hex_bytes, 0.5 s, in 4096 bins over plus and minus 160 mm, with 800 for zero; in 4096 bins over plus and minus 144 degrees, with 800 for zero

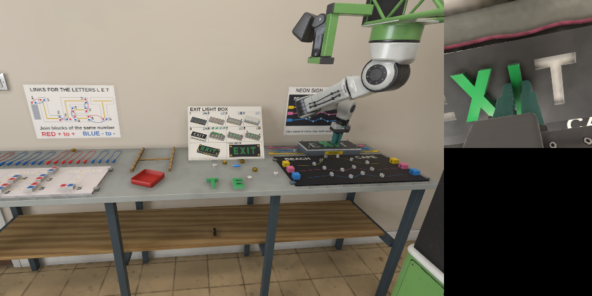R 691 471 1363, -2 98 18, 99 0 11, 13. Base. Camera 537, 1 36 93, 100 -2 0

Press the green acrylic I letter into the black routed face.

7FB804831800800800FFF800800800
